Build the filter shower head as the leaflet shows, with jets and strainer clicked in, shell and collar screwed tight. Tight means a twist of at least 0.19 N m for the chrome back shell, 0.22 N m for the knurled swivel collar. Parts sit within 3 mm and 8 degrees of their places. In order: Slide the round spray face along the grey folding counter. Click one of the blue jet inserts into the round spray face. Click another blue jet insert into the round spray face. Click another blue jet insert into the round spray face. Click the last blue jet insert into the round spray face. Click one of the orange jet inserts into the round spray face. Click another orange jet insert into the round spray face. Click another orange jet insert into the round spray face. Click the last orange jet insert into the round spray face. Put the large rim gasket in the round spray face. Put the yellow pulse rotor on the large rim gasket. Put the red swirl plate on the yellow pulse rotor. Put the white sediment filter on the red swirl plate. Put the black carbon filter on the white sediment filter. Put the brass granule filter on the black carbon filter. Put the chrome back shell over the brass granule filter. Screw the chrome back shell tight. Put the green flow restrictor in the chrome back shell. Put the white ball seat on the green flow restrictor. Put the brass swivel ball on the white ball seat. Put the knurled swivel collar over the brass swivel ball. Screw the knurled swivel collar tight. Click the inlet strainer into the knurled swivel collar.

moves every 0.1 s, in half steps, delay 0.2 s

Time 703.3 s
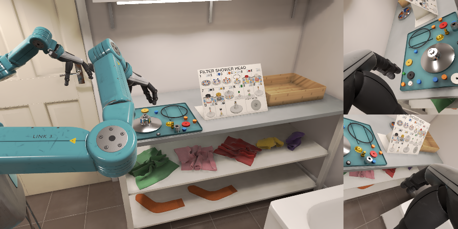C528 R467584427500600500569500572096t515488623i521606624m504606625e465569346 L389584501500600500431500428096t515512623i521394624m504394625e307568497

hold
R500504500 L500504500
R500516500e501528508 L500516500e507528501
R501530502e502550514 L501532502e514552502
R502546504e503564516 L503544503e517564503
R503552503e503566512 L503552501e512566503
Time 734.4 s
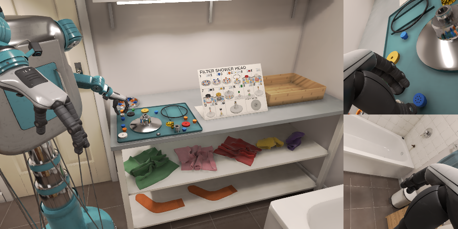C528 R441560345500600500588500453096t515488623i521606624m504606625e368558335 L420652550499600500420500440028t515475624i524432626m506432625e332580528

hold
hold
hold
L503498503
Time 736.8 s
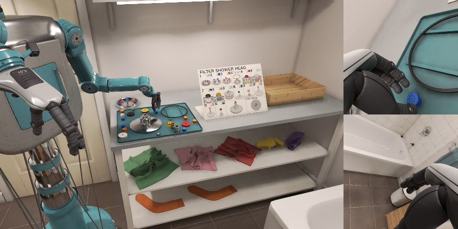C528 R439560344500600500588500452096t515488623i521606624m504606625e366558336 L469657568500600500467500406028t515475624i524432626m506432625e388601539

L500512500
L500506500
L500502500
hold
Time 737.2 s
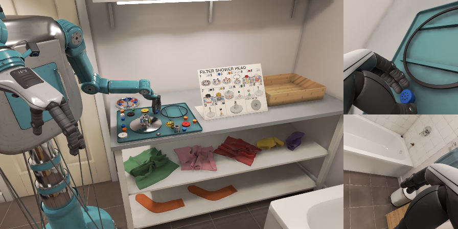C528 R439560345500600500588500452096t515488623i521606624m504606625e366558336 L469661568500600500467500406028t515475624i524432626m506432625e388602538

Lt500497500i500504500m500502500
Lt500495500i500506500m500504500
Li500506499m500504500
Lt500496500i500506499m500504500
Lt500499500i500506500m500504500
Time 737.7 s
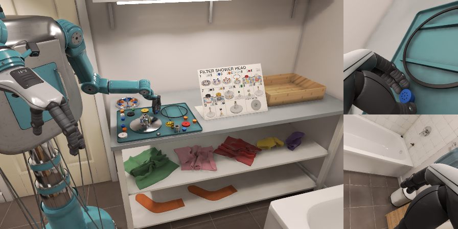C528 R439560345500600500588500452096t515488623i521606624m504606625e366558336 L469661568500600500467500406025t515473624i524434626m506433625e388602538

Lt500501500i499500500m500504500
Lt500499500i499501500m500499500
Lt501488497i499504498m500503498
Lt502479494i499509497m499507497
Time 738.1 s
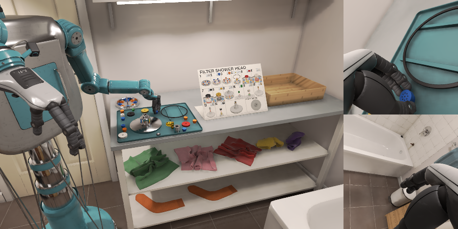C528 R439560345500600500588500452096t515488623i521606624m504606625e366558336 L469661568500600500467500406018t515472625i524440626m506438625e388602538

hold
Li498510497m499508497
hold
Lm500508497
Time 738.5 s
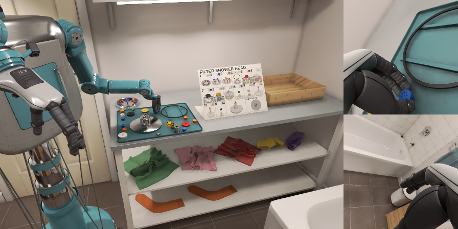C528 R439560345500600500588500452096t515488623i521606624m504606625e366558336 L469661568500600500467500406014t515468624i524440625m506438625e388602538

hold
hold
L478482501500498500500
L451462504500496500500
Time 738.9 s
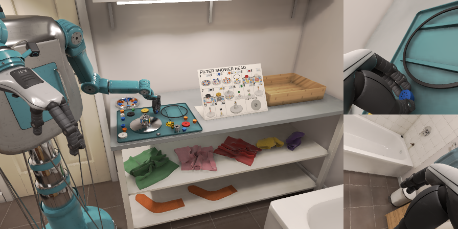C528 R439560345500600500588500452096t515488623i521606624m504606625e366558336 L469661568500600500467500406014t515468624i524440625m506438625e388602538

L415458510500494500500e420486512
L390464514500490500500t502480493i498511496m500509496e400480508
L377474525498486501500t502478492i498512496m500510496e392468509
L376480536499484503500t502476491i498513495m500511495e397450524
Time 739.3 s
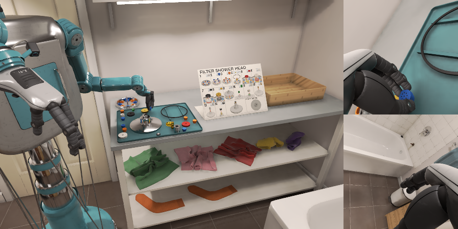C528 R439560344500600500588500452096t515488623i521606624m504606625e366558336 L457654570501600500470500405014t515468624i524440625m506438625e378601539

L381486552501484502500e405432538
L388492563500482500500e417434526
L397496577500482500500t502479492i498511496m499510496e434446510
L403502586498484501500t502483495i498508497m499508497e449458503
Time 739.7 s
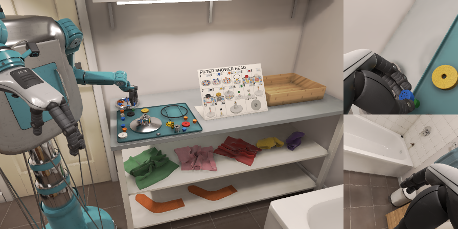C528 R439560344500600500588500452096t515488623i521606624m504606625e366558336 L431650578500600500481500402013t514468624i524441625m507438625e356590543

L413510594501486502500e466466507
L426520595501488502500e483474512
L446530575500492500500t502482494i498509497
L468534550t503479492i498511496m500510495
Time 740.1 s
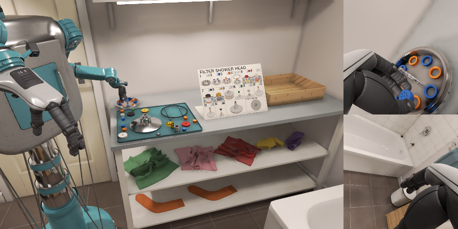C528 R439560344500600500588500452096t515488623i521606624m504606625e366558336 L411651597500600500493500400014t514468624i524440625m506438625e345581545

L484524523t503477491i498512496m500511495
Lt503476491m500512495
Lt502479492i497511496m499510496
L502500499500498500500t502484495i498509497m499508497
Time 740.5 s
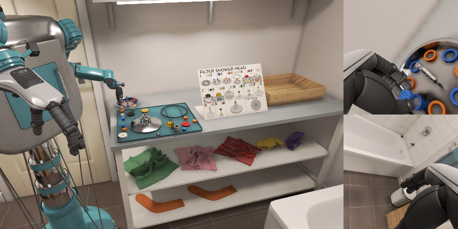C528 R439560345500600500588500452096t515488623i521606624m504606625e366558336 L405656606500600499495499400013t515468624i524440625m506438625e345579547

hold
hold
L500510500
L500520500503500501500
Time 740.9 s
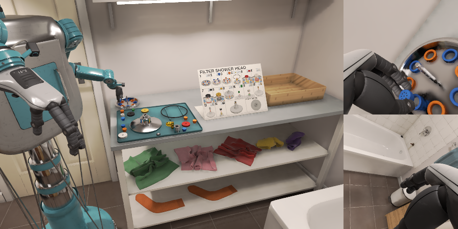C528 R439560345500600500588500452096t515488623i521606624m504606625e366558336 L405656606500600500496500400014t515468624i524440625m506438625e346580547

L500520500
L500514500
L500512500
L497516499t502481493i498510496m500509496
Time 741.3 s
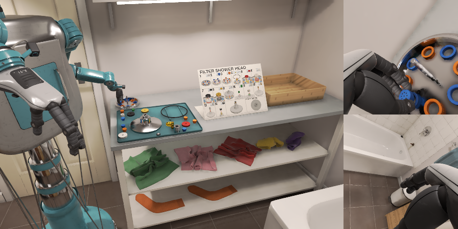C528 R439560345500600500588500452096t515488623i521606624m504606625e366558336 L405660606500600501496501400013t515468624i524441625m506438625e347582546

L497518499t502478492i497511496m500510496
L497520497t503475490i497512495m500511495
L497520497
L495520498
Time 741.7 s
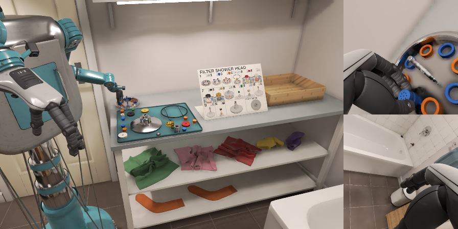C528 R439560344500600500588500452096t515488623i521606624m504606625e366558336 L405661606500600501496501400013t515468624i524441625m506439624e347583546

L497518497m500510497
hold
hold
L497508499
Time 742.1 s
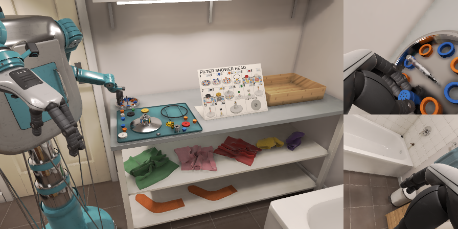C528 R439560344500600500588500452096t515488623i521606624m504606625e366558336 L405662606500600502496502400013t515469624i524442625m506439623e348583545

L500500500t502480494i498508497m500508498
L501500502497500499500t501493498i499503499m500503499
Lt500501500i500500499m500500499
L500500500t500501500i500499500m500499500
Lt500501500i500498500m500498500
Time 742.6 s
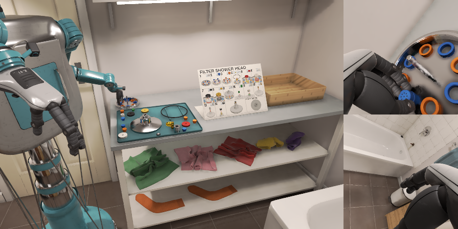C528 R439560344500600500588500452096t515488623i521606624m504606625e366558336 L405662606499600501496501400014t515469624i524441625m506439624e348583545

Lt500502500i500498500m500498500
Lt500502500i500497500m500497500
Lt500502500m500497500
L500498500i500498500m500498500
L500488500i500497500m500499501
L499478498
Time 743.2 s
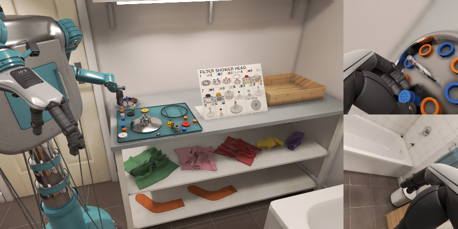C528 R439560344500600500588500452096t515488623i521606624m504606625e366558336 L405662606500600500496500400022t514473624i524437625m506435624e348583546

L498474490t501500500
L497478484i500499501m500499501
L496490482
L498504486e495498498
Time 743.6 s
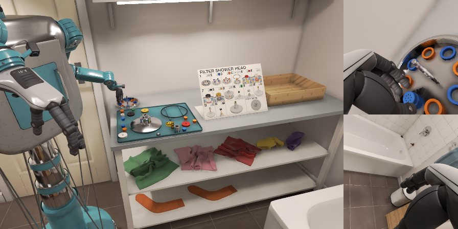C528 R439560345500600500588500452096t515488623i521606624m504606625e366558336 L405658605500600501496501400024t515474624i524434625m506434625e346581545

L499516492
L501520497
L499520498
L499522494
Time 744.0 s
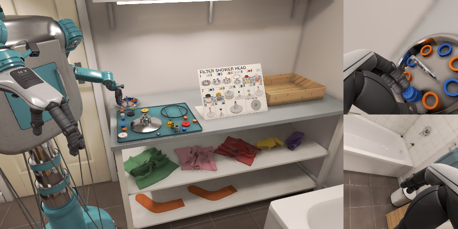C528 R439560344500600500588500452096t515488623i521606624m504606625e366558336 L405657602500600501496501400025t515474624i524434626m506433625e344581544

L499522494i500499500m501500500
hold
Lm501499501
hold
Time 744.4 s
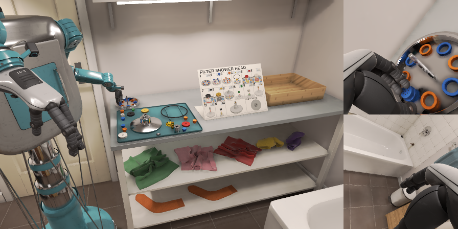C528 R439560344500600500588500452096t515488623i521606624m504606625e366558336 L405659603501600502496502400024t515473624i524434625m506434625e345582544

hold
L499492492i500498500m500498501
L502468486t500501500i500496500m500496501
L513454457498496501500t499502500
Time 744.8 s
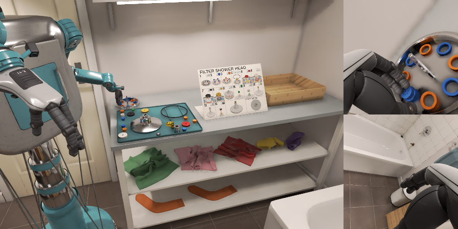C528 R439560344500600500588500452096t515488623i521606624m504606625e366558336 L405659603501600503496503400024t515473624i524434625m507434625e345582543

L525456419498490501500i500499500m500499500
L533472393498486501500e499528463
L536488385498482501500e512540458
L538496384500480500500e522544462
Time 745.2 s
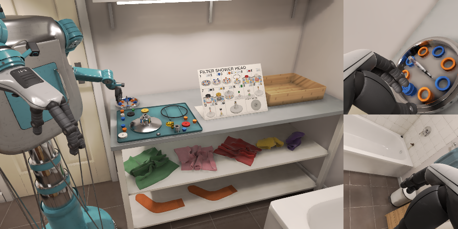C528 R439560345500600500588500452096t515488623i521606624m504606625e366558336 L407652593500600501499501400029t515474624i524431625m507431626e342582540

L538500384500480500500e531530491
L537506387498482501500e539518518
L534510395498486501500e546518525
L526516416498490501500e544518520
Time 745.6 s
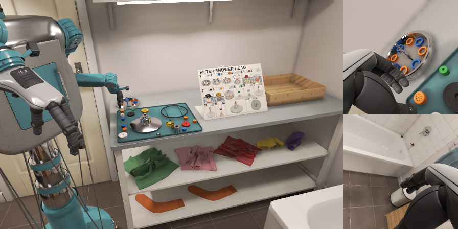C528 R439560344500600500588500452096t515488623i521606624m504606625e366558336 L415650569500600501513501401028t515475624i524431625m507431626e346590534

L518518442e535514515
L510512469e521506508
L504504489500500500500
hold
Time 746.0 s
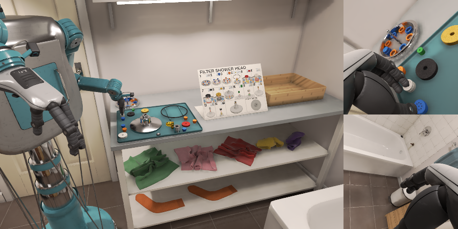C528 R439560344500600500588500452096t515488623i521606624m504606625e366558336 L420653551500600500520500402028t515475624i524431625m507431626e354593538

hold
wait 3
L498502501
hold
hold
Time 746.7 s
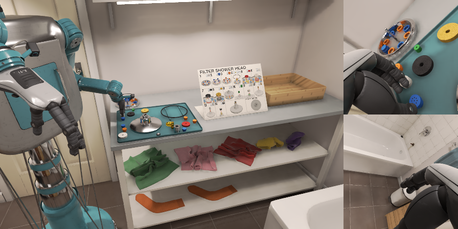C528 R439560345500600500588500452096t515488623i521606624m504606625e366558336 L421653549500600500520500402028t515475624i524431625m507431626e355593538

hold
L500512500e508496512
L497526499498500501500e512494521
L498530501e511498515
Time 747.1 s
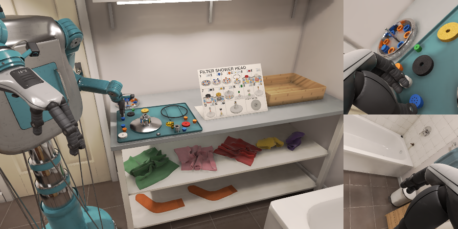C528 R439560344500600500588500452096t515488623i521606624m504606625e366558336 L421654550500600500520500402028t515475624i524431625m507431626e355593538

L500526500e508502503
L502518499
L500512500
L500508500
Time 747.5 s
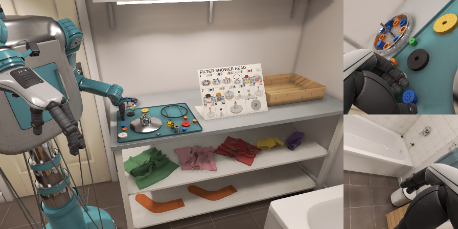C528 R439560345500600500588500452096t515488623i521606624m504606625e366558336 L420660549500600500520500402028t515475624i524431625m507431626e357593541

hold
L500500500
Lt500497500i500501500m500504499
Lt500495500i500504500m500506499
Lm500505500
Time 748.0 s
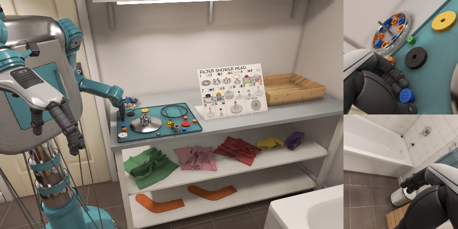C528 R439560345500600500588500452096t515488623i521606624m504606625e366558336 L420661549500600500520500402028t515475624i524431625m507431626e357593540

Lt500496500i500504500m500504500
Lt500496500i500504500m500504500
Lt500501500i500504500m499500500
Li500502500m500499500
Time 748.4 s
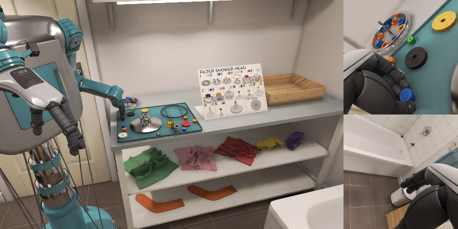C528 R439560344500600500588500452096t515488623i521606624m504606625e366558336 L420661549500600500520500402019t515470624i524435625m507437625e357593540

Lt501490497i499503499m500504498
Lt502480494i499506498m500509497
Lt501483495i499505498m499507497
Lt501484495i499507498m499508497
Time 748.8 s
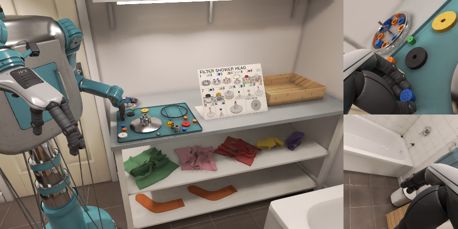C528 R439560344500600500588500452096t515488623i521606624m504606625e366558336 L420661549500600500520500402018t515470624i524437625m506437625e357593540

Lt501484495i499508498
hold
Lm500508497
Li498508497
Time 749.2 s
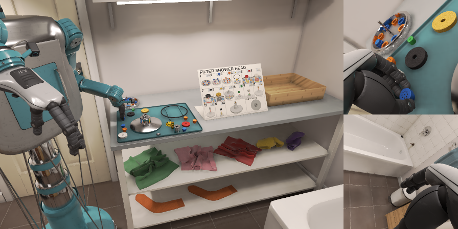C528 R439560344500600500588500452096t515488623i521606624m504606625e366558336 L420661549500600500520500402015t516467624i524437625m506438625e357593540

hold
L501488508
L504464523
L509452553500498500500
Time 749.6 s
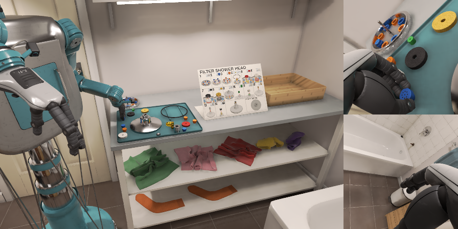C528 R439560345500600500588500452096t515488623i521606624m504606625e366558336 L420661549500600500520500402015t516467624i524437625m506438625e357593540

L513458588500496500500e505472541
L518472613500496500500e512470547
L518484623501496502500e518472545
L519494625500496500500t501483494m500509496e524476539
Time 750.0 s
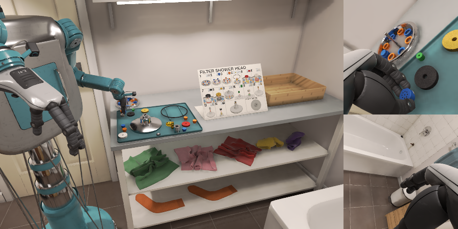C528 R439560344500600500588500452096t515488623i521606624m504606625e366558336 L422653560500600500521500402015t516467624i523437625m506438625e357589546

L520500627502494499500t501480493i499510497m500510496e532480536
L519508625502494499500t501478491i499511496m500511495e539484533
L518514623502496499500t502477491i498511496m499512495e546488530
L515520607e546492523
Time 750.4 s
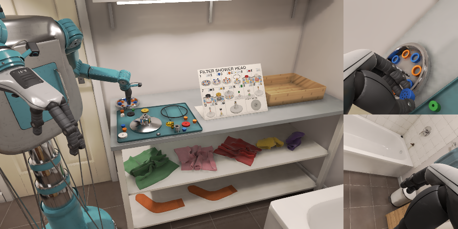C528 R439560344500600500588500452096t515488623i521606624m504606625e366558336 L426651583499600499524499403015t516467624i523437625m506438625e362584555

L511524578502498499500e542498516
L508520547
L503510521
hold
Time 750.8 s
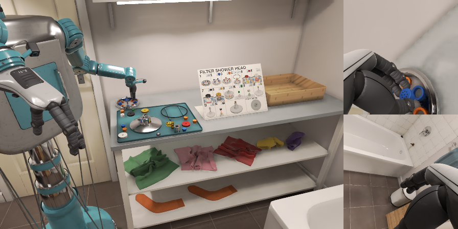C528 R439560345500600500588500452096t515488623i521606624m504606625e366558336 L429655609499600499527499404014t515467624i523437625m506439625e372582560

hold
hold
hold
hold
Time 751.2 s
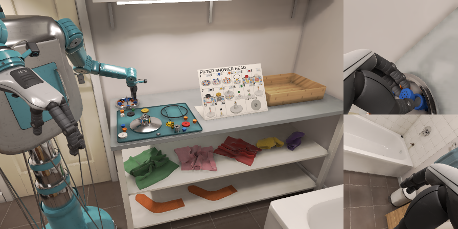C528 R439560344500600500588500452096t515488623i521606624m504606625e366558336 L430656612500600500527500404014t515467624i523437625m506439625e374582560

L501512497
L503522497
L502522499
L500516500
L499514498
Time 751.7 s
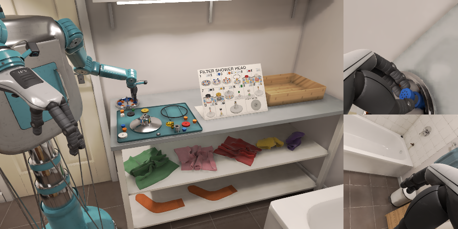C528 R439560344500600500588500452096t515488623i521606624m504606625e366558336 L430659611500600500527500404014t515467624i523437625m505439625e374583560

L499516498
L499518498
L498520496
L498522496
